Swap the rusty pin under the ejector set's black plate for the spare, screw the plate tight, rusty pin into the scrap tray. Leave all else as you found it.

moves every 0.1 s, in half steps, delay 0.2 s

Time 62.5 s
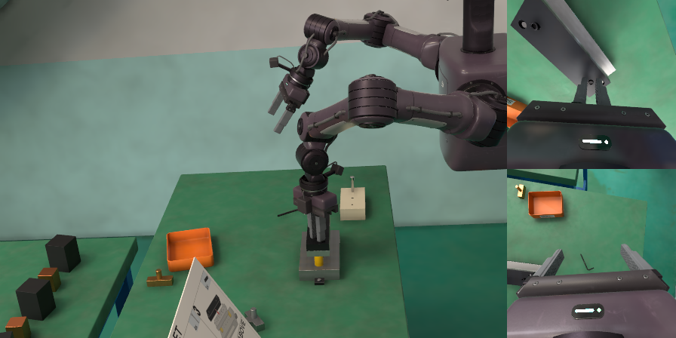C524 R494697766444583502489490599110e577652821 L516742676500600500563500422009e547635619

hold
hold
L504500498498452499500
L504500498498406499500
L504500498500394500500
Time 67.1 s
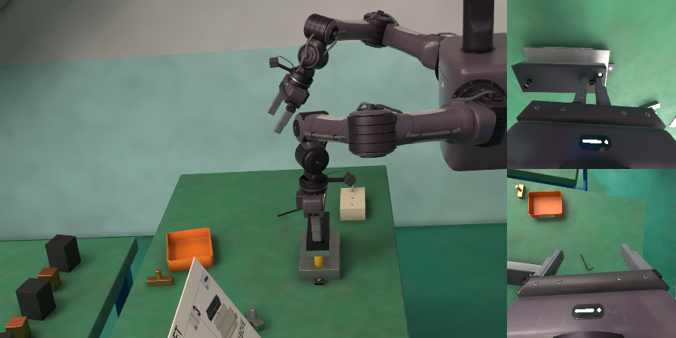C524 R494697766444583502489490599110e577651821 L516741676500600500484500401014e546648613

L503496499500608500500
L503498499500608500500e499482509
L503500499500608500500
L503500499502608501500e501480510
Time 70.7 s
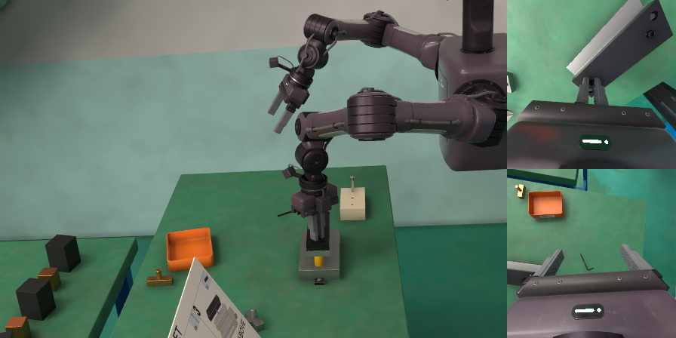C524 R494697766444583502489490599110e577651821 L516742676500600500575500566009e546642615

L503498499500392500500
L503498499500392500500e497510501
L503498499500392500500e498492506
L503498499500392500500
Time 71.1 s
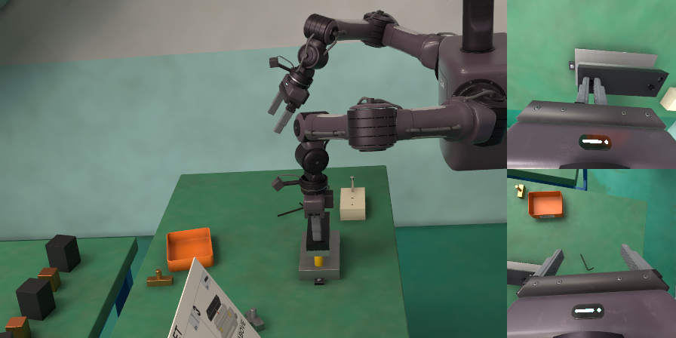C524 R494697766444583502489490599110e577651821 L516741676500600500501500600009e546646613

L503498499500394500500e497506505
L503498499500394500500e497496508
L503498499500392500500
L503498499500392500500e498500503
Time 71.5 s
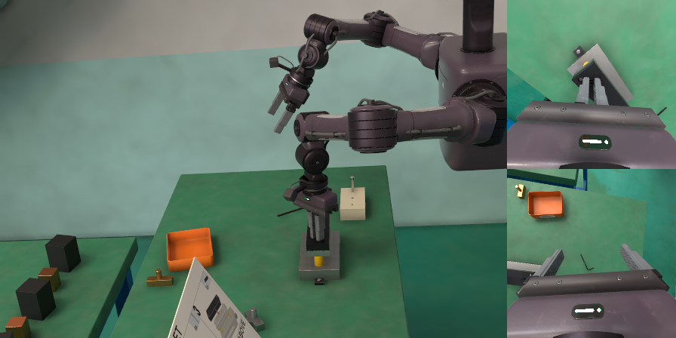C524 R494697766444583502489490599110e577651821 L516741676500600500427500568009e546646613

L503498499500392500500e497492508
L503498499500392500500
L503498499500392500500e497498508
L503498499500392500500
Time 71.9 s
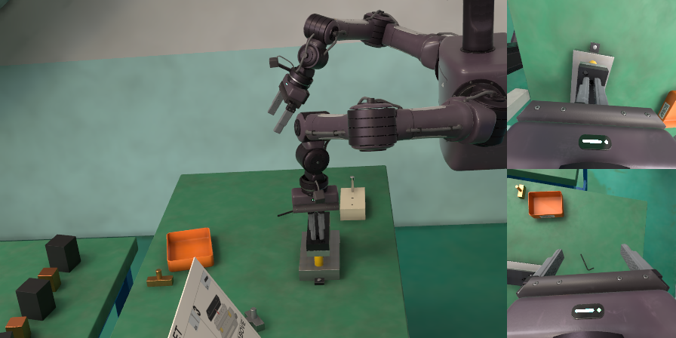C524 R494697766444583502489490599110e577651821 L516741676500600500400500491009e546645614

L503498499500392500500e497510501
L503498499500390500500e499496502
L503498499500398500510e497494508
L503498499500438500506
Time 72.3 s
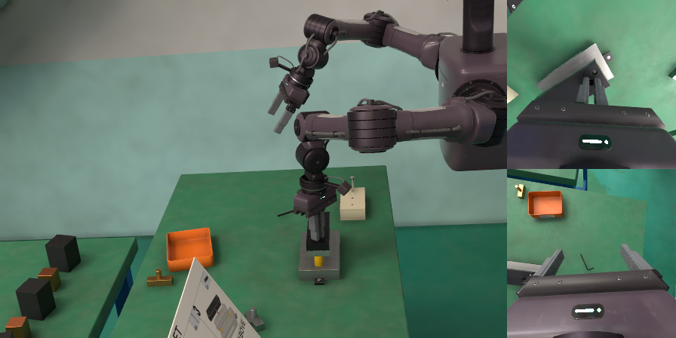C524 R494697766444583502489490599110e577651821 L516741676500600500440500420009e546647614

hold
hold
hold
hold
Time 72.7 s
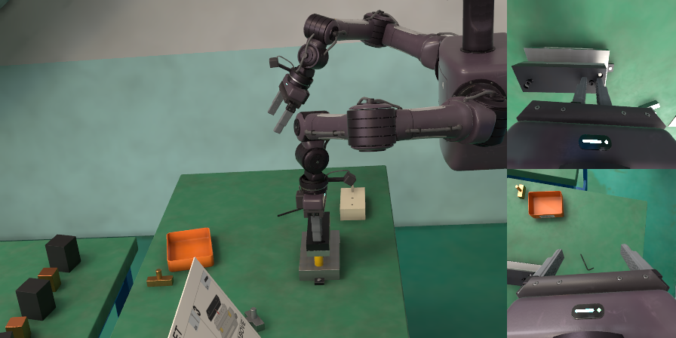C524 R494697766444583502489490599110e577651821 L516741676500600499485500401019e546646614

hold
hold
L503500499500546500500
L503500499500592500500e499484509
L501498498502608501500
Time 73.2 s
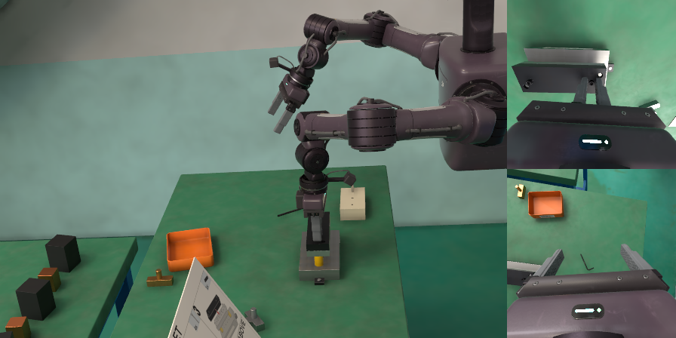C524 R494697766444583502489490599110e577651821 L516741676500600500479500402015e546646614

L501498498500608500500e501480510
L503498499500608500500
L503498499500608500500e500480512
L501500498500608500500
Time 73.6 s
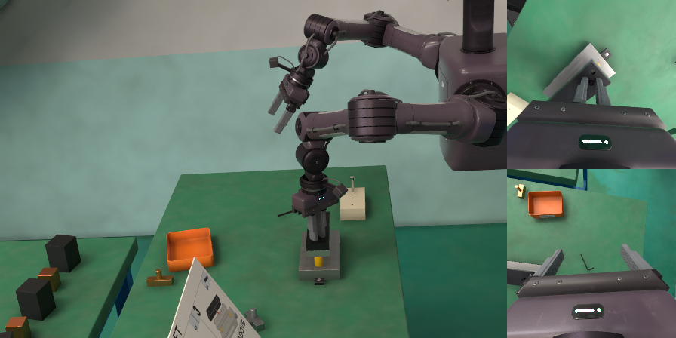C524 R494697766444583502489490599110e577652821 L516741676500600500414500449015e546642615

L503498499500608500500e500478514
L503498499500606500500
L501498498500608500500e498498506
L503500499500608500500
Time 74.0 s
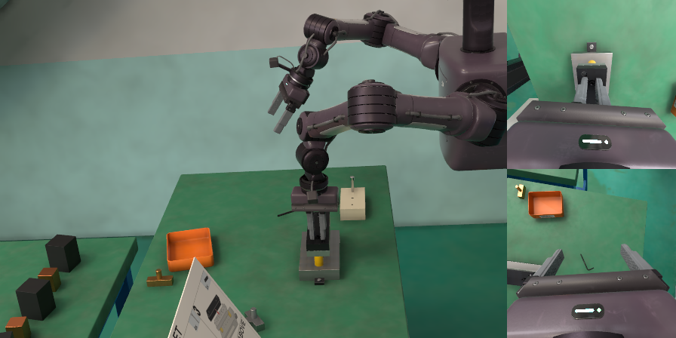C524 R494697766444583502489490599110e577651821 L516741676500600500405500530015e546637617

L501500498502608501500e498506499
L501498498502608501500
L504498498500608500500e498500503
L503498499500608500500
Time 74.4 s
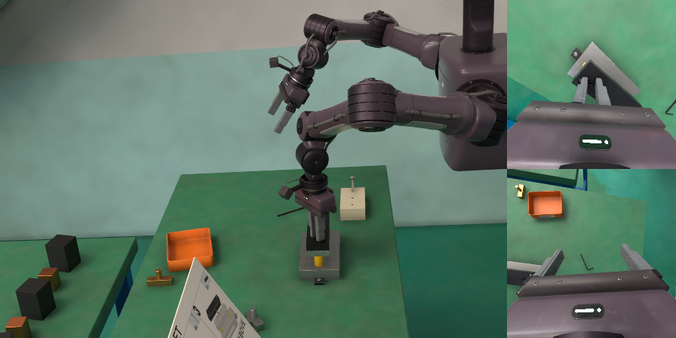C524 R494697766444583502489490599110e577651821 L516741676500600500458500591015e547637618

L503498499500608500500e497500508
L503498499500608500500e497508501
L501500498500608500500
L501500498502608501500e497506501
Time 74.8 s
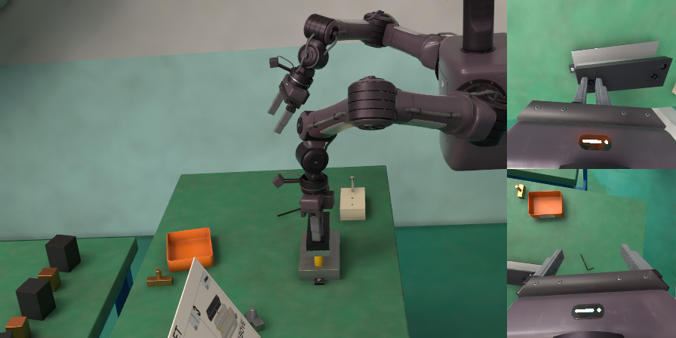C524 R494697766444583502489490599110e577652821 L517741676501600500549500587015e547636618

L503498499502608501500
L504498498500608500500e497504505
L503498499500600500500
L501500498500562500500
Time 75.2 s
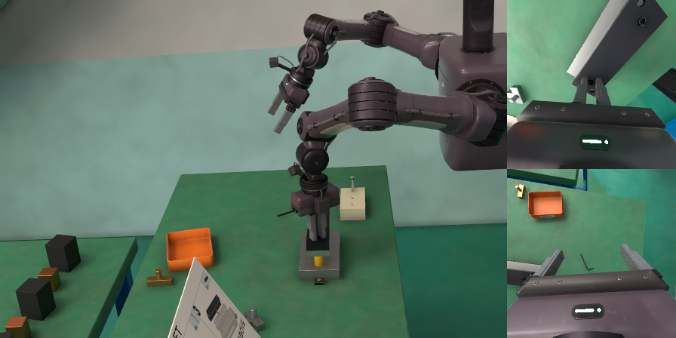C524 R494697766444583502489490599110e577651821 L516741676500600500595500532015e547636618

hold
hold
L503498499500500500485
hold
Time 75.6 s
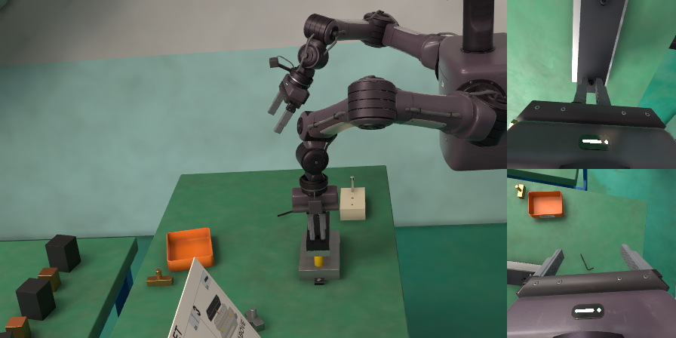C524 R494697766444583502489490599110e577651821 L516741676500600500600500494015e547635618

hold
hold
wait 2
L503500499500492500500
L503498499500452500500
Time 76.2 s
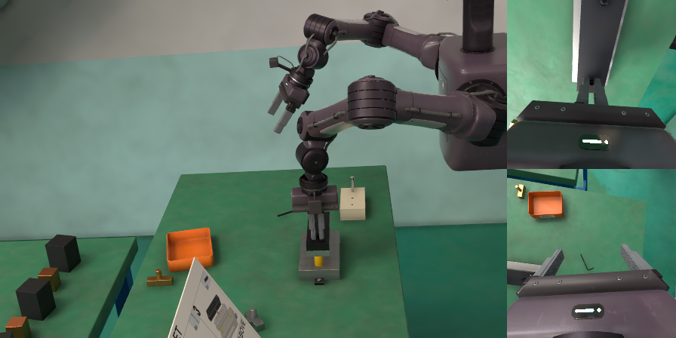C524 R494697766444583502489490599110e577651821 L516741676500600500600500494008e547635618

L503498499500412500500
L503498499500396500500
L503500499500392500500
L503500499502392501500
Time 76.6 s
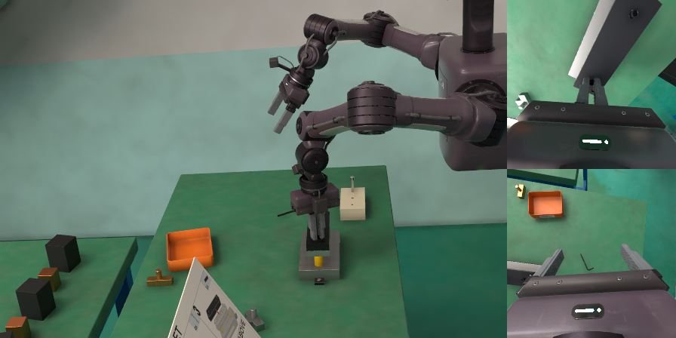C524 R494697766444583502489490599110e577651821 L516741676500600500592500539008e546638617

L503498499502392501500
L503498499500392500500e497516498
L503498499500392500500
L503500499500392500500
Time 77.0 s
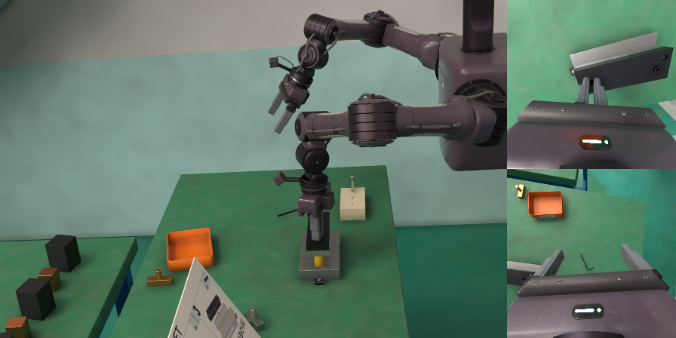C524 R494697766444583502489490599110e577651821 L516741676500600500532500595008e546644614

L503500499500392500500e498502503
L503500499500392500500e497494508
L503500499500394500500e498502503
L503498499500392500500e498498503
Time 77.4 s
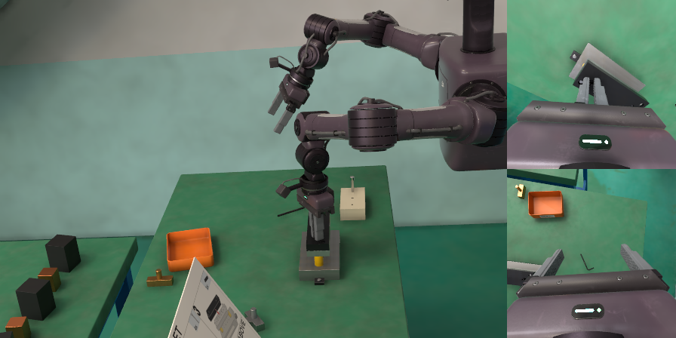C524 R494697766444583502489490599110e577651821 L516741676500600500451500587008e546646614

L503498499500392500500
L503500499500392500500e497504505
L503500499500392500500e498494506
L503500499500392500500
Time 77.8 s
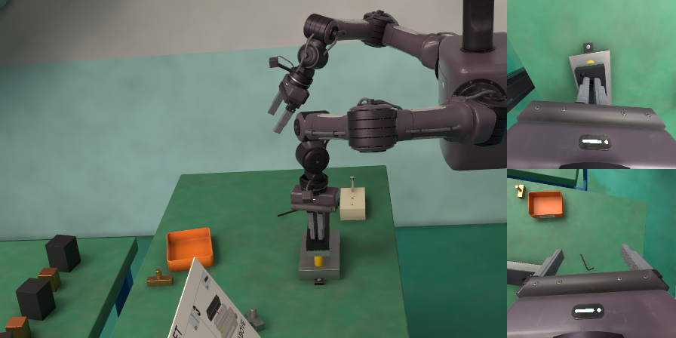C524 R494697766444583502489490599110e577651821 L516741676500600500401500512008e546646614

L503500499500392500500e497502505
L503498499500392500500e499494502
L503498499500392500500
L503500499500392500500e497512501
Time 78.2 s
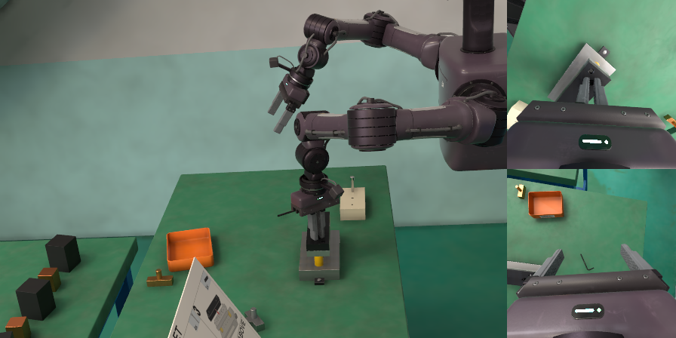C524 R494697766444583502489490599110e577651821 L516741676500600500418500442008e546646614

L503500499502400501510e500496504
L503500499502440501507
L503500499500480500500
hold
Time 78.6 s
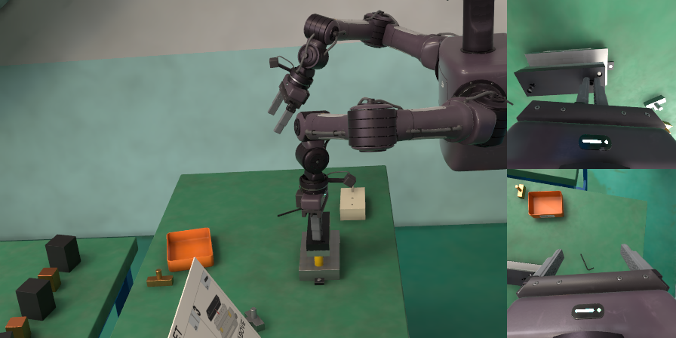C524 R494697766444583502489490599110e577652821 L516741676500600500483500401008e546646614

L503498499500500500500
hold
hold
hold
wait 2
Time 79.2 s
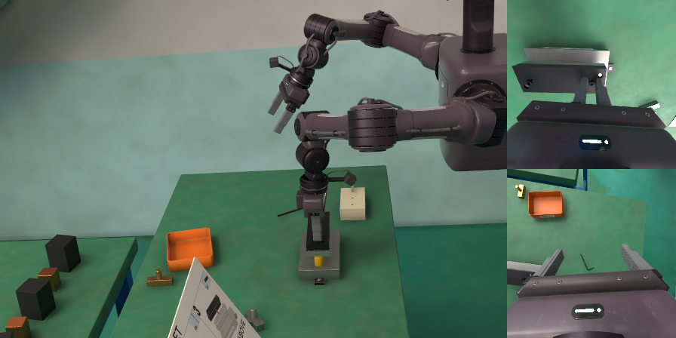C524 R494697766444583502489490599110e577652821 L516741676500600500484500401015e546646614

L501498498500546500500e498488506
L501498498500592500500
L503500499500606500500e500480512
L503500499500608500500
L503498499500610500500
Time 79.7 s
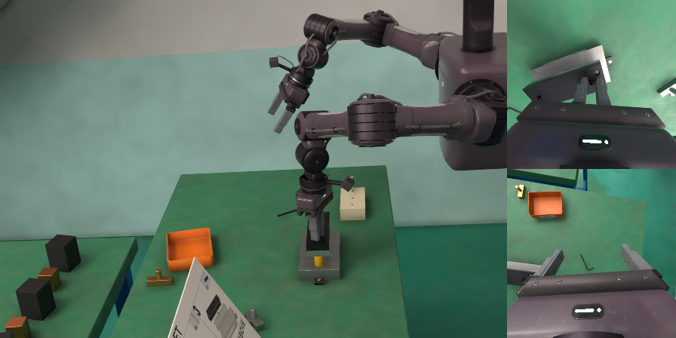C524 R494697766444583502489490599110e577651821 L516741676500600500443500418015e546644614

L503498499500608500500e501478510
L501500498500608500500
L501498498500608500500e500478514
L503498499500608500500e500490507
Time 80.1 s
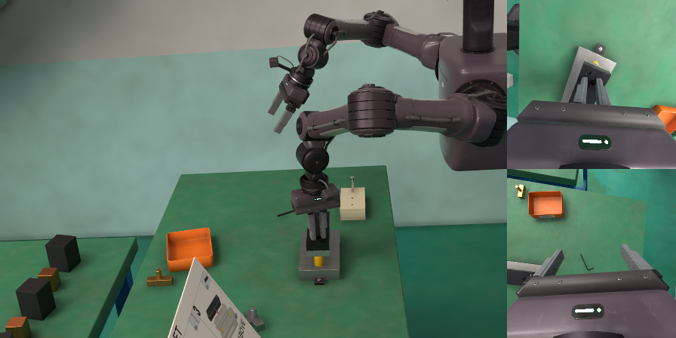C524 R494697766444583502489490599110e577651821 L516741676500600500401500488015e546639616

L503498499502608501500
L503500499500608500500e498496506
L501498498500608500500e496504502
L501498498500608500500
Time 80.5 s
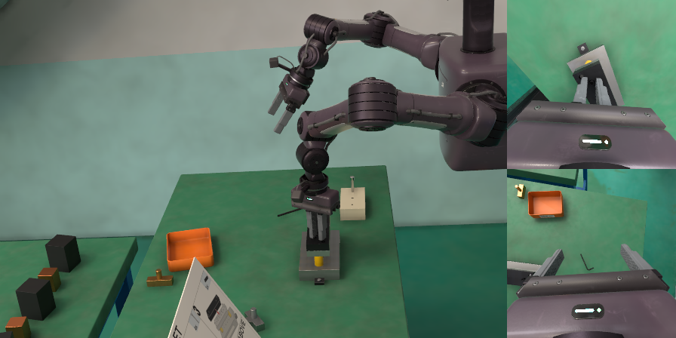C524 R494697766444583502489490599110e577652821 L516741676500600500425500566015e547636618

L501500498500608500500e498502503
L503498499500608500500
L503498499502606501500e499504502
L503498499502608501500e498506499
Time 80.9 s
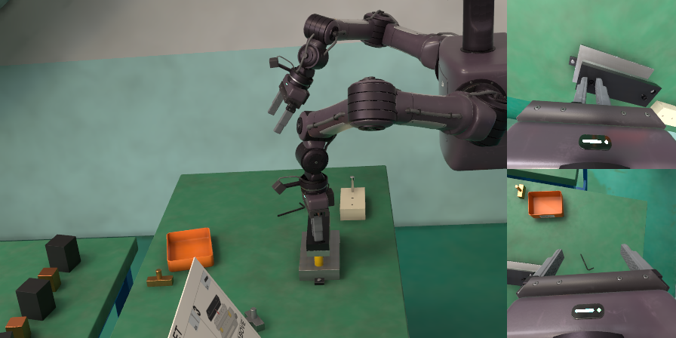C524 R494697766444583502489490599110e577651821 L516741676500600500499500600015e547636618

L504500498500608500500
L501498498500608500500e497504505
L502498501500608500500
L503500499500608500500e496506502
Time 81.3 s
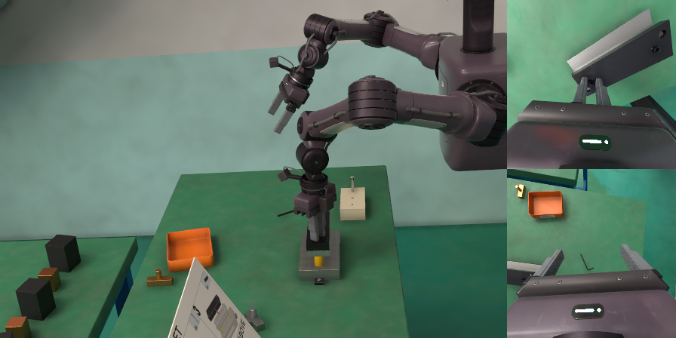C524 R494697766444583502489490599110e577651821 L516741676500600500573500568015e547635618

L501498498500600500500
L502500497500562500500
hold
hold
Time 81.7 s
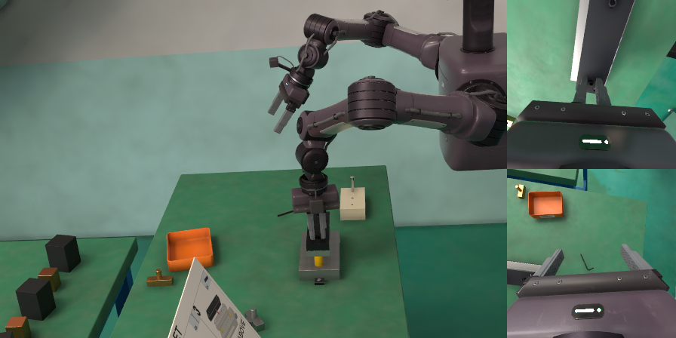C524 R494697766444583502489490599110e577651821 L516741676500600500600500498015e547636618

L503498499500500500485
hold
hold
hold
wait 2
